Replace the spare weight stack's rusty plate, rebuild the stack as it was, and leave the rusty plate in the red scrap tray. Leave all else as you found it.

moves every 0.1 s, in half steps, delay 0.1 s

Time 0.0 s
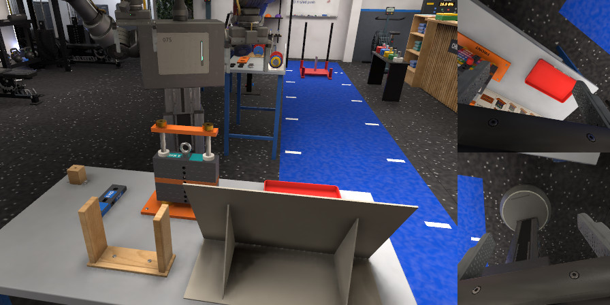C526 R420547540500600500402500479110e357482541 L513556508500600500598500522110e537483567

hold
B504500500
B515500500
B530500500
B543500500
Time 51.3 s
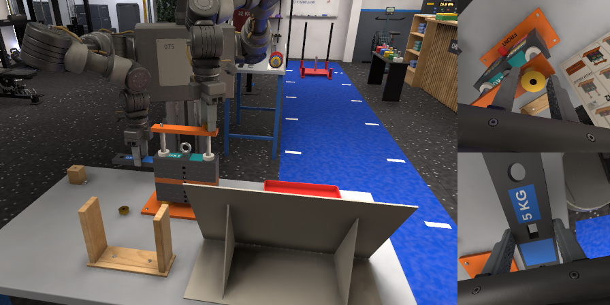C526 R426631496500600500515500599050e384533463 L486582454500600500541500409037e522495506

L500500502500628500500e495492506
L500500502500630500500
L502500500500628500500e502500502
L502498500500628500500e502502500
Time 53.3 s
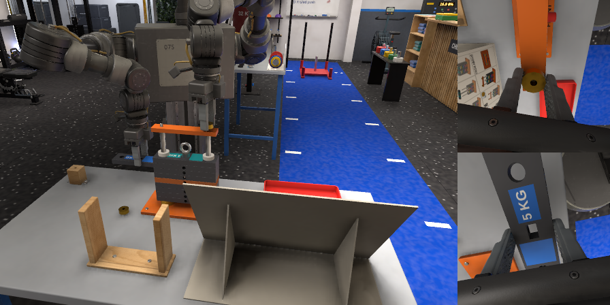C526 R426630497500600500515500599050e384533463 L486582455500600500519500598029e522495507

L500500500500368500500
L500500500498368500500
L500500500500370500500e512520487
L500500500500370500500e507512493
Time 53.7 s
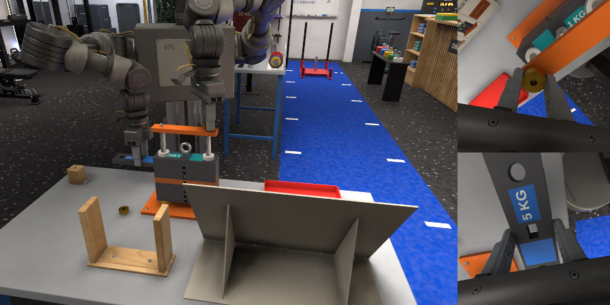C526 R426630497500600500515500599050e384533463 L486582455500600500435500576029e525500503

L500500502498368500500e504504496
L500500502500370500500e502502500
L500500502500370500500e500502500
L500500502500372500500e500500500
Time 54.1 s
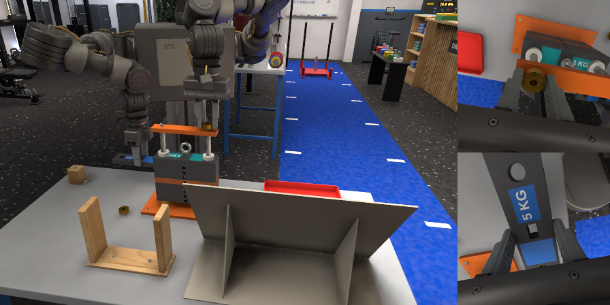C526 R426631496500600500515500599050e384533463 L486582455500600500400500495029e525501503

L500500502500372500500e500498500
L500500502500370500500e498496502
L500500502500370500500e500502500
L498500502500370500500e500502500
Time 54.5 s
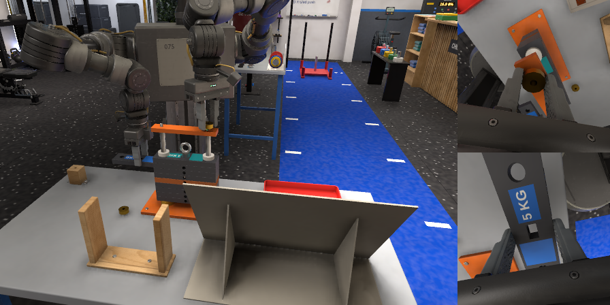C526 R426631497500600500515500599050e384533463 L486582455500600500441500419029e525500503

L498500502500370500500e500500500
L498500500500368500500e500502498
L498500500500370500500e500504498
L498500500500370500500e500500500
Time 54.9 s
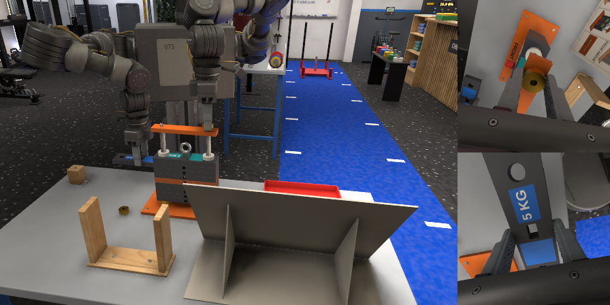C526 R426630497500600500515500599050e384533463 L486582455500600500527500404029e525501503

L498500500500372500500e498498502
L498500500500370500500e500502500
L498500500500370500500e500502500
L500500500500378500500
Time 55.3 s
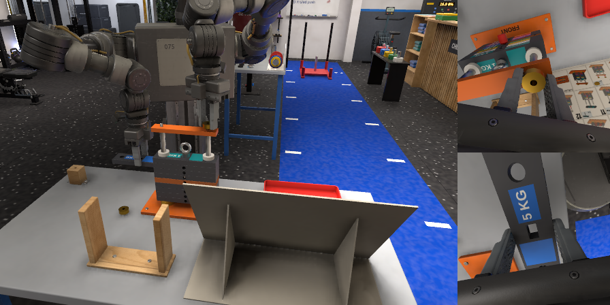C526 R426631497500600500515500599050e384533463 L486582455500600500592500461029e525501503

L500500500500420500500
hold
hold
hold
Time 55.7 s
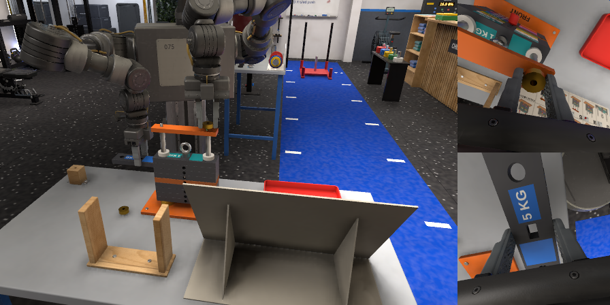C526 R426630497500600500515500599050e384533463 L486582455500600500600500507029e526502502

L500500500500550500510e493486507
L500500500500600500508
L500500500500630500500
L500498500500632500500e486472519
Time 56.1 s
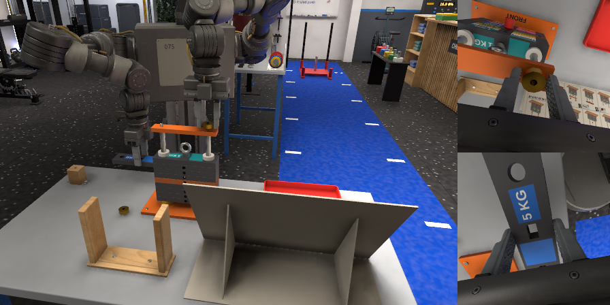C526 R426630497500600500515500599050e384533463 L486582455500600500594500465037e524499504

L500498500500630500500
L502498502498628500500
L502500504500630500500e484472518
L502498502500630500500e488480515
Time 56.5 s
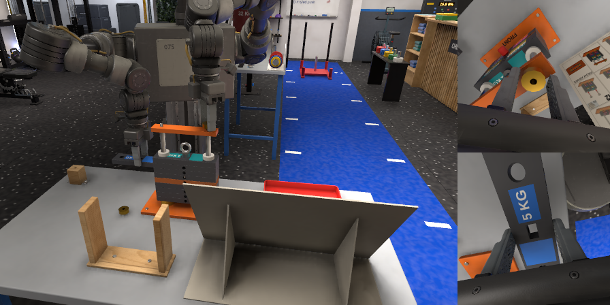C526 R426630497500600500515500599050e384533463 L486582455500600500530500405037e521494507

L500498500500630500500e493490507
L500500502500628500500e500498502
L500498502500630500500e500498502
L502500502500630500500e500500500
